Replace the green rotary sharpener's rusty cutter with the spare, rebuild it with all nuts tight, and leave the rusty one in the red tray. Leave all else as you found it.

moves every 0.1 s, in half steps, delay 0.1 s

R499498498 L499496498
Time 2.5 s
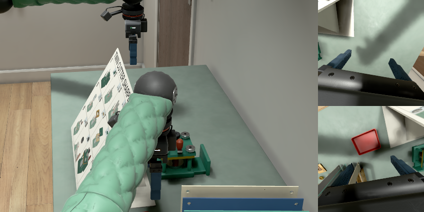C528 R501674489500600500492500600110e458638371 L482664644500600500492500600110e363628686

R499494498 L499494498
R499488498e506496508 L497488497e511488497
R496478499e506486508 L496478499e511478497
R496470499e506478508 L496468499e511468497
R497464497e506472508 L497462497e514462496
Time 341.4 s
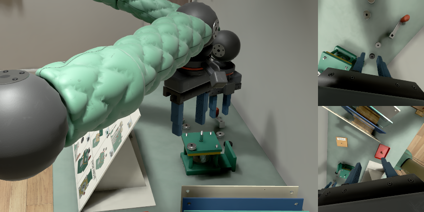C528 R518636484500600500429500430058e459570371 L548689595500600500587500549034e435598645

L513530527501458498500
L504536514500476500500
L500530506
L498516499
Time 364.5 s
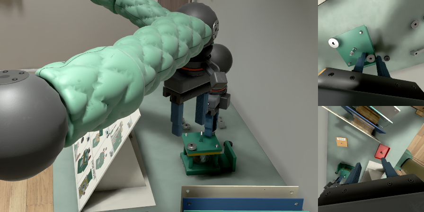C528 R518637484500600500429500430058e459570371 L540691573500600500540500592031e438598641

L498494499500386500500
L498496499500388500500e511510483
L496498499500386500500
L498496499500386500500e514510481
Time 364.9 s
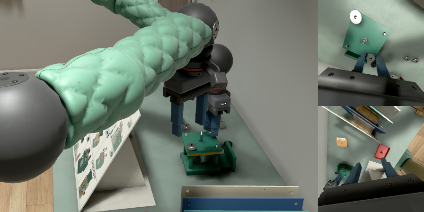C528 R518637484500600500429500430058e459571371 L540691573500600500460500592031e438598641

L498498499500384500500
L498496499501386498500e511510484
L496496499501386498500
L498494499500384500500e514508481
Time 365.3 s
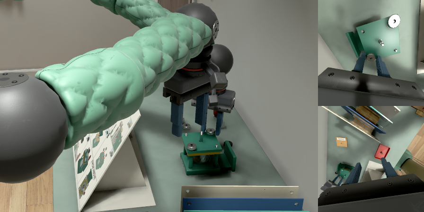C528 R518637484500600500429500430058e459571371 L540691573500600500406499534031e439598641

L498498499498404499488
L499496498500446500500
hold
hold
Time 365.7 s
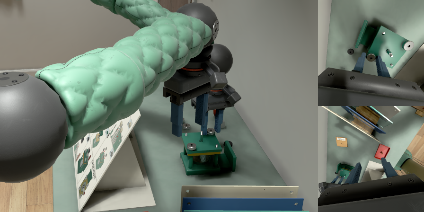C528 R518637484500600500429500430058e459571371 L540691573500600500407500462025e438598641

hold
hold
L499496498501500498494
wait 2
L499496498500548500500
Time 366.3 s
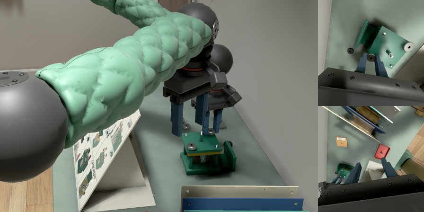C528 R518637484500600500429500430058e459571371 L540691573500600500408500461023e439598641

L499496498500594500500e514510481
L499496498500618500500
L497496497500618500500e514508481
L496496499500618500500
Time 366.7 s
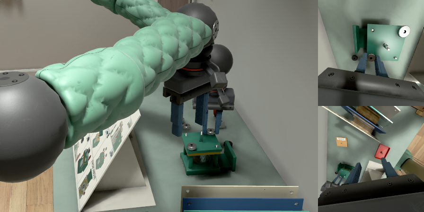C528 R518637484500600500429500430058e459571371 L540691573500600501401500513023e439598641

L496496499500620500500e511510484
L496496499499620502500
L496496499499620502500e514508481
L496496499500618500500
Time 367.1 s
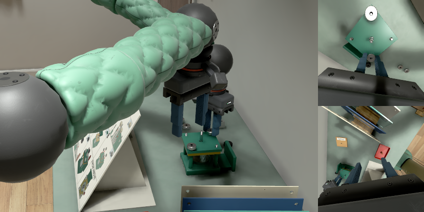C528 R518637484500600500429500430058e459571371 L541691573500600500434500575023e439598641

L494496498500618500500e511510484
L494496500500620500500
L496496501502620501500e511510483
L496496501502620501500
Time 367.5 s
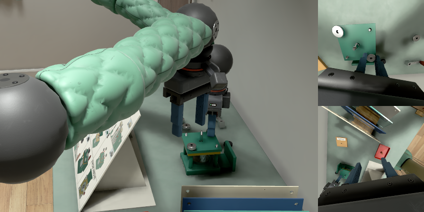C528 R518637484500600500429500430058e459571371 L541691572501600500522500598023e438598641

L496496501502618501500e511508483
L495496503502618501500
L495496503502618501500e516508480
L495496503502618501500
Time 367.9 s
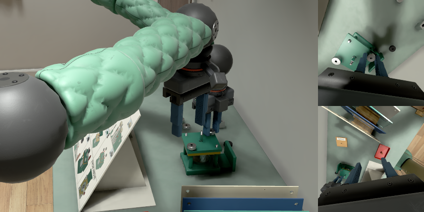C528 R518637484500600500429500430058e459571371 L540691572500600500588500548023e438598641

L497496503502618501500e511510483
L497496503502618501500
L497496503502618501500e511508483
L499496504500616500500
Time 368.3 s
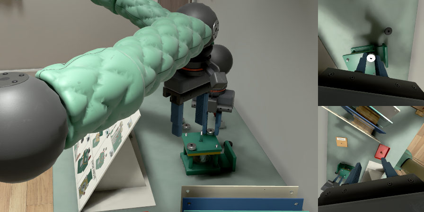C528 R518637484500600500429500430058e459571371 L540691572500600500594500467023e438598641

L499496504500620500500e514508481
L499496504501616498500
L499496502501596498500
L499496502501572498500e511512484
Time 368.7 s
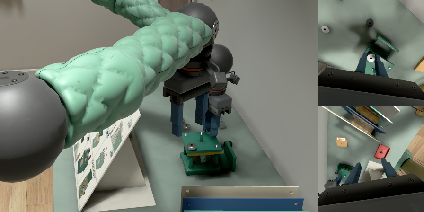C528 R518637484500600500429500430058e459570372 L540691572500600500540500409023e439598641

L499496502500540500500
hold
L498496501501504498500
hold
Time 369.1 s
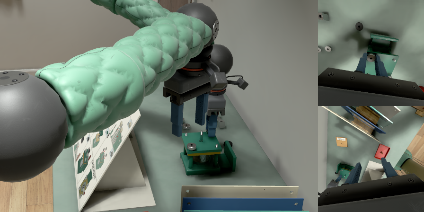C528 R518637484500600500429500430058e459571372 L540691572499600500509500400023e439598641

hold
L498496501502500501511
hold
hold
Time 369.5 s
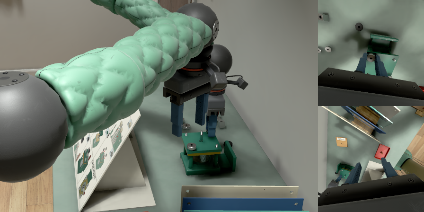C528 R518637484500600500429500430058e459570371 L540691572500600500508500400023e438598641

L498496499
hold
hold
L499478498
L498462501500498500500
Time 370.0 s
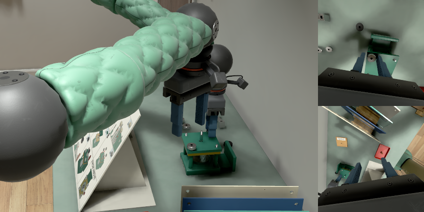C528 R518637484500600500429500430058e459570371 L540691573500600500508500400034e438598641

L492454512500484500500
L486464525500468500500e499490504
L484480533500454500500e493496508
L484492539500448500500e493504508
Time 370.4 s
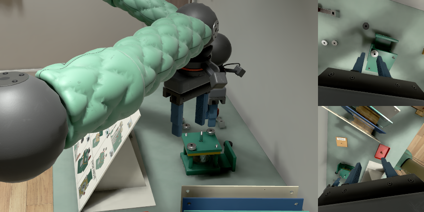C528 R518637484500600500429500430058e459571371 L539684575500600500519500402034e436594644

L482502547500440500500e490512512
L480506552500430500500e485512516
L474510565500414500500e479514523
L469510574500400500500e473512527
